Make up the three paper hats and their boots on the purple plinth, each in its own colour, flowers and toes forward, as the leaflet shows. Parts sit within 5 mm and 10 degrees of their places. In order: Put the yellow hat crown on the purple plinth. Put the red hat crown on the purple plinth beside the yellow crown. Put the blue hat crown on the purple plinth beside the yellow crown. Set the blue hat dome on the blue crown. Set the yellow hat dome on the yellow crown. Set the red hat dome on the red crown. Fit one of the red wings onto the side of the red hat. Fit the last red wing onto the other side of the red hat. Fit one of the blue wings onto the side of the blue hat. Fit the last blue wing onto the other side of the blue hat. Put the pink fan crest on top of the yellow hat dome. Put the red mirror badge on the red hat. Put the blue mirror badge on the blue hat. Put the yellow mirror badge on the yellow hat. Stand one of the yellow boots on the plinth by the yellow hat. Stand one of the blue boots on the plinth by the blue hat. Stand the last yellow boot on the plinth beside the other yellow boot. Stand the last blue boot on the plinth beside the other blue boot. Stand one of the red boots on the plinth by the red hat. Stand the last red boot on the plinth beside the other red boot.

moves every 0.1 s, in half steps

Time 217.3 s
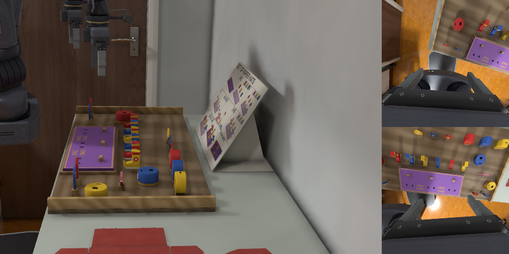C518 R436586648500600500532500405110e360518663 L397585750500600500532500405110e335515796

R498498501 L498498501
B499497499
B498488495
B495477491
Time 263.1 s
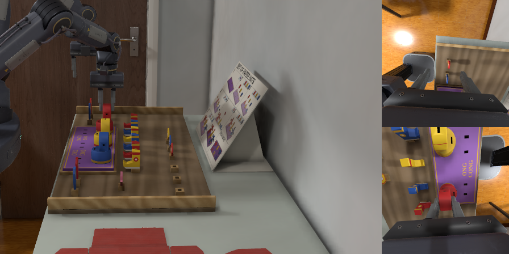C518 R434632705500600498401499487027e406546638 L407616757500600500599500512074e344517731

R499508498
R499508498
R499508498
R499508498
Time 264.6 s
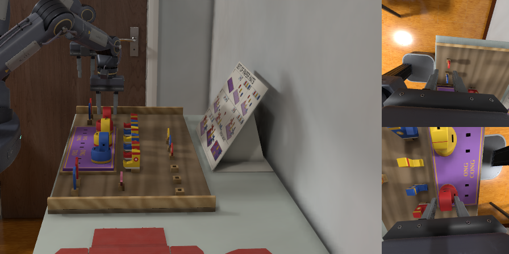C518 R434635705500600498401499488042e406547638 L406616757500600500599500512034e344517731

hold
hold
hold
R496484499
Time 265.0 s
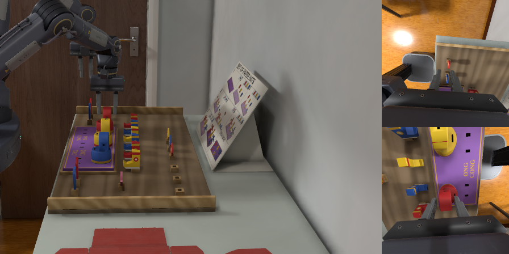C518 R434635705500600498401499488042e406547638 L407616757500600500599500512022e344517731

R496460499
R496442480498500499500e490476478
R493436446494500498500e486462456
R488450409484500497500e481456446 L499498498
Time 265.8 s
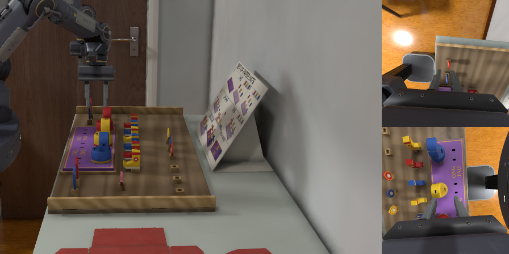C518 R430621671504596472401500487042e398533623 L407616757500600500599500512022e344517731

R483500355457502496500e479478471 L503524489514500502500
R486506358457500496500e483482474 L507540483532500503500
R488512359457500496500e487488480 L509548484551500505500
R489520361459500496500e496494486 L509550484561500506500
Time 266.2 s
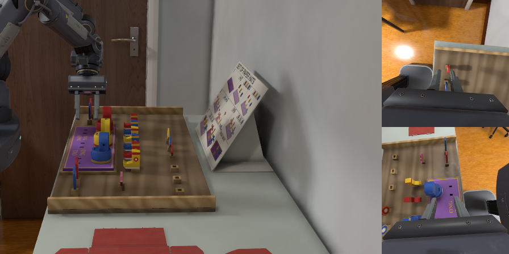C518 R428623642507584446401500488042e395529617 L408625755496596526599501512022e351517725

R493528364459500496500e506502493 L511550484565500505500
R497536365459500496500e516512501 L508550486565500505500e618540329
R501546373464502495500e527522506 L507546490559500505500e610568320
R501552385471500498500e532526505 L504544499545500503500e591578358
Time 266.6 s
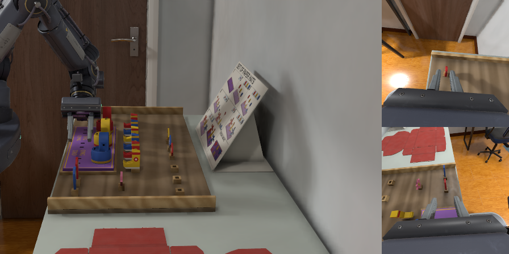C518 R428631615509567426401500489042e397531616 L411635752492576565599500512022e374525694

R503556401482500499500e534528498 L500546515525500501500e570568419
R504554418490500499500e532528491 L498542522510500501500e554550466
R504546437 L496528522
R504536453 L496516513
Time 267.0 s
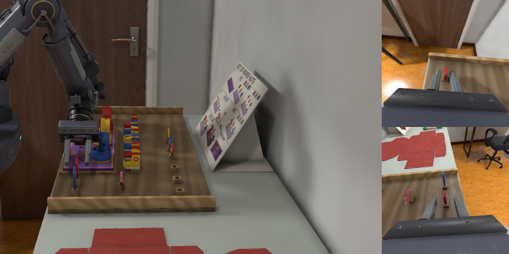C518 R429642599509561422401500489042e403536615 L410643756492571570599500512022e386536683

R501524469 L496506507
R499514481
hold
hold
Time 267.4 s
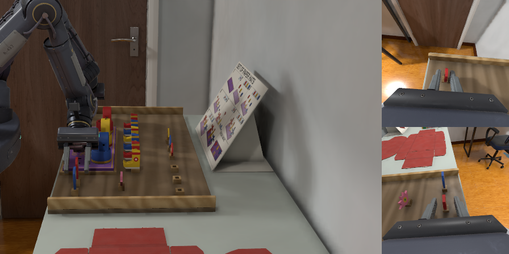C518 R429645596509562422401500489042e405538614 L410643757492571570599500512022e387536683

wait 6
R499500502
hold
R498498501
hold
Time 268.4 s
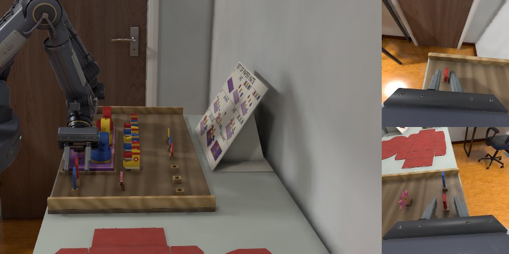C518 R429645596509562422401500489042e405538614 L410643757492571570599500512022e387536683

R498498499500500500460
R498500499500500500460
R498500499500500500460
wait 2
R498498499500500500470
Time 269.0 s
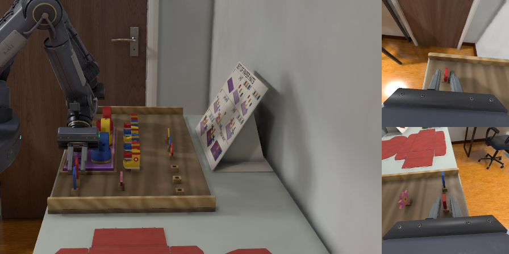C518 R429645596509562422401500489016e405538614 L410643757492571570599500512022e387536683

hold
hold
R498496501
R498478501
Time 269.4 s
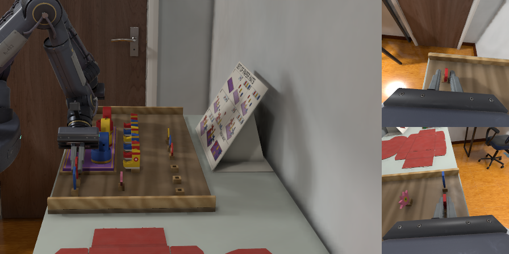C518 R430644596509562422401500488006e405538614 L410643757492571570599500512022e387536683

R498458501
R498438506504500499500
R499428518512500502500
R503422551532500503500
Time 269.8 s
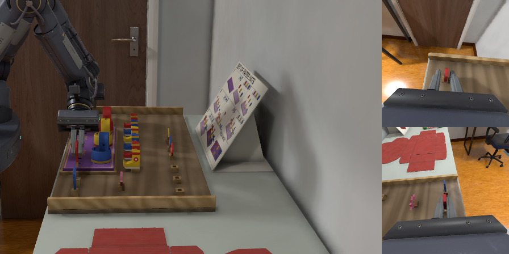C518 R430631599509567426401500488006e397530608 L410643757492571570599500512022e387536683

R506430583551500505500
R508448611565500507500
R509468624570500509500
R512482635574500510500
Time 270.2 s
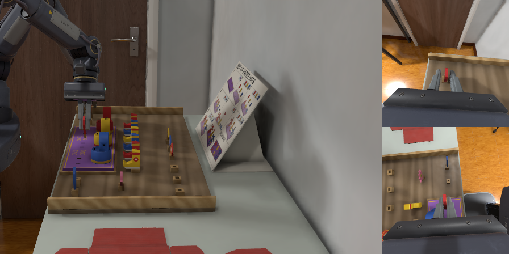C518 R431622622504593463401500488006e384523598 L410643757492571570599500512022e387536683

R512492635574500510500e503508468
R512498641577500508500e517514470
R512500639575500508500e527520473
R512498641575500508500
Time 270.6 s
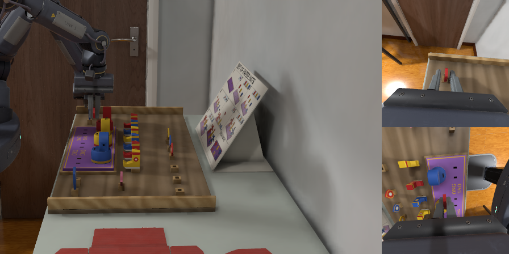C518 R434621650497599514401499487006e387525592 L410643757492571570599500512022e387536683

R512498641575500508500
R512502641571500507500
R512512633563500506500
R508540607544502505500
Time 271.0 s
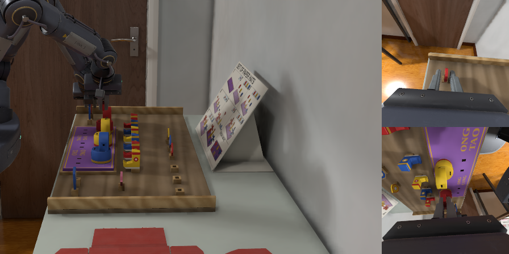C518 R436622678492582556401500486006e398534590 L410643757492571570599500512022e387536683

R503564574522502502500e571562513
R498570543
R497564524
R496550513
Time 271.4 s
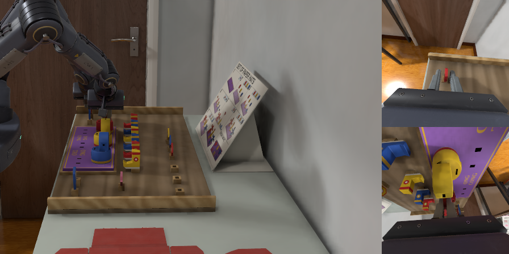C518 R436636686492579561401500487006e410544593 L410643757492571570599500512022e387536683

R496534507
R497518503
hold
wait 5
R497498503502500501500
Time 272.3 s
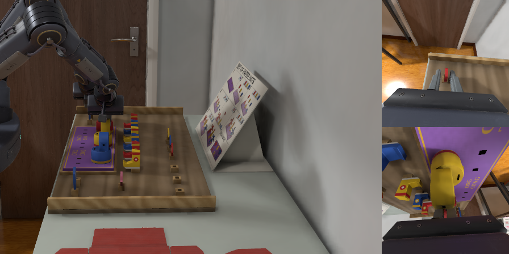C518 R436639687492579561401500487006e412547595 L410643757492571570599500512022e387536683

R498498506
R500498508
R499498510501502498500
R497498511
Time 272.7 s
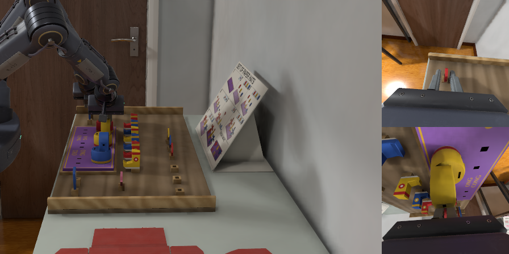C518 R436639689492579561401500487006e412547596 L410643757492571570599500512022e387536683

R495498509
R497498510
R497498510
R497500510
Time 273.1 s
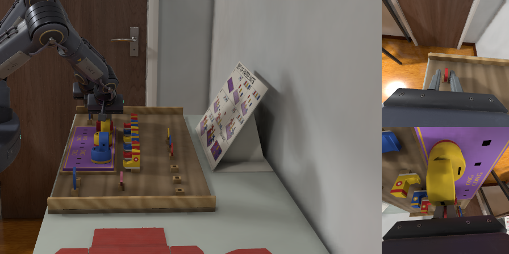C518 R435639691493579561401500488006e413547597 L410643757492571570599500512022e387536683

R497500510
R497498510
R497498510
R498498508
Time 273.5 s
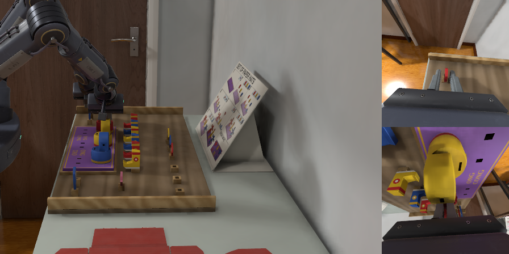C518 R435639693493579561401500488006e413547599 L410643757492571570599500512022e387536683

hold
hold
hold
R498500499500500500516 L498498499500500500478
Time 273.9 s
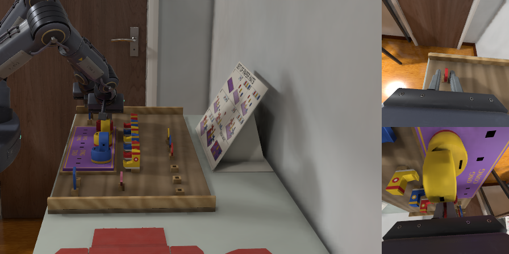C518 R435639693493579561401500488006e413547600 L410643757492571570599500512022e387536683

hold
hold
hold
hold
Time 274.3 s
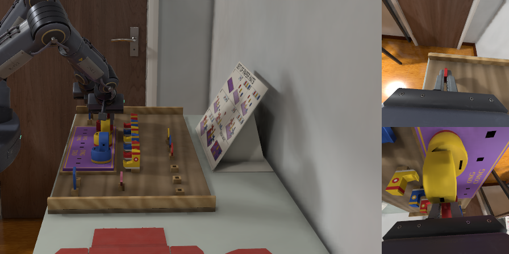C518 R435639693493579561401500488022e413547600 L410643757492571570599500512006e387536683

L498500499
hold
hold
R498488491 L498490501
R501468477 L498472501
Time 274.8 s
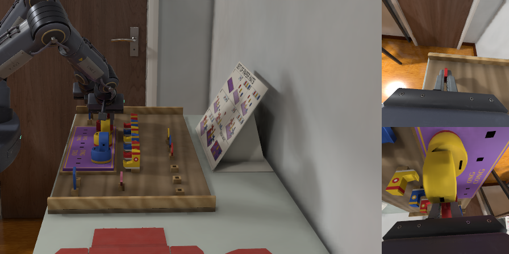C518 R435639693493579561401500488022e413546599 L410643757492571570599500512006e386536683

R502444457 L502460494496500499500
R503424440 L508460486488500498500
R502426417494498500500 L516474474471500498500
R495446392480498498500e431452450 L521488465453500496500
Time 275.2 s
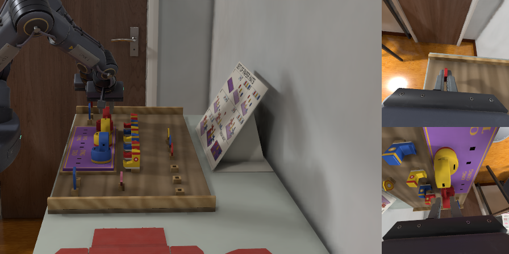C518 R437625680493579560401500488022e403538589 L412636754493578562599500512006e378527693

R485476376463500497500 L524500461442500493500
R483494363445500494500 L527502458433500493500
R480502358435500493500 L525502457431500492500
R481504354429500493500 L526500456431500492500
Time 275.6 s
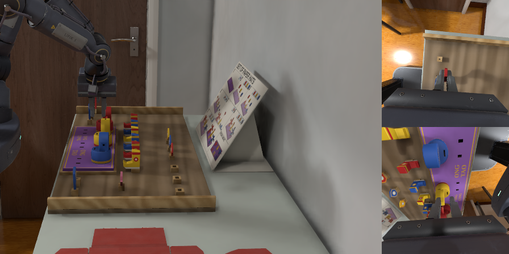C518 R434622654496595531401500487022e388528587 L418636746497597524599500512006e368521718

R482504351427500493500e462474516 L526498454431500492500
R484506351427500493500 L526498454431500492500
R487512354430502491500 L526498454431498492500
R487518354430502491500 L526496454431498492500
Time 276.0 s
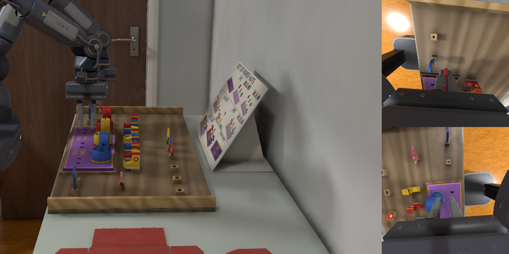C518 R431624624502598482401500488022e381523590 L423636736503597476599500512006e367525735

R491526357429500493500 L524496455433500493500
R494534360429500493500 L523496459440500492500
R498544374437500494500 L522500463448498493500
R501550394454498494500e561532527 L521506465459498496500
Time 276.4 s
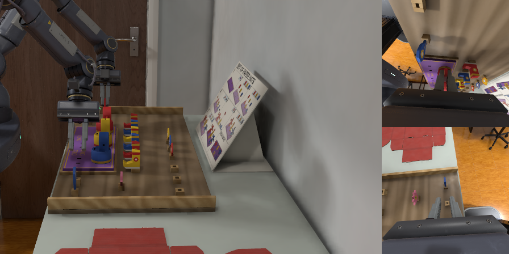C518 R430631596506580440401500489022e388525596 L429635728508579439599500512006e372533745

R501552413472498496500e555534512 L515512471473500498500
R503548434486500498500e543530502 L506518481488500498500
R501538454 L499516489496500499500
R501528469
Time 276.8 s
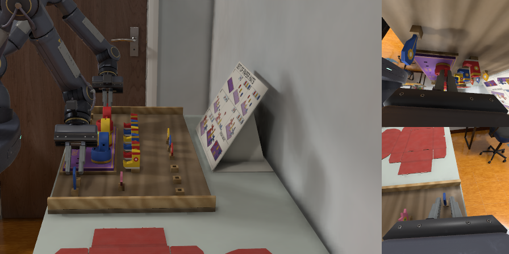C518 R431641581508571430401500489022e397531597 L431638724509570429599500513006e377538749

R501516484
hold
R499502498
R498500499
hold
